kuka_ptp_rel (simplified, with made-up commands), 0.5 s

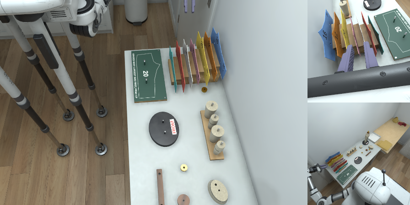R joints -69 87 73 84 38 92 72, 728 86 248, -8 -85 -53, -100 9 0, 22. Torso joints 615. Base. Camera 463 -881 1010, 5 52 -85, 100 -9 1

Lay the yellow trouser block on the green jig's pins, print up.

PTP_REL {A1 1.16, A2 -1.11, A3 2.05, A4 -5.14, A5 1.69, A6 -1.34, A7 2.38}
SET_torso({t1 -2.4})
